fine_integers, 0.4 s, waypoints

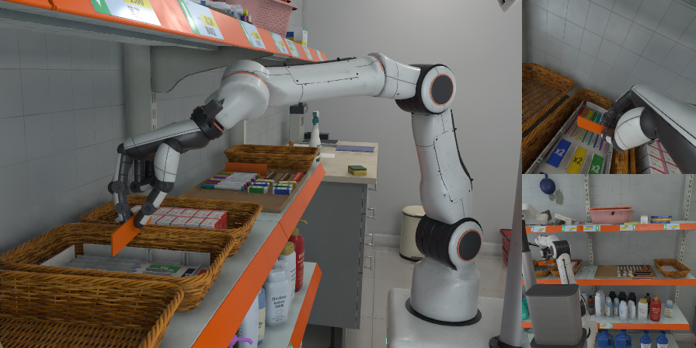R 632 419 109, 17 23 -96, 98 2 18, 0, tips 21 57 176, 34 76 178, 9 76 178, -14 61 79, -31 60 72. Base. Camera 224 1214 357, 22 -96 -19, -97 -23 1
63244,41870,10874,-21293,-22115,-4428,0,2122,5725,17622,3388,7646,17808,895,7642,17769,-1401,6104,7934,-3121,5969,7231,0,0,0

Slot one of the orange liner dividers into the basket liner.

62735,44680,9280,-20467,-21375,-3382,13,2235,7136,17126,3167,6903,17493,852,6891,17416,-1436,6076,7973,-3064,5966,7236,-2,5,0
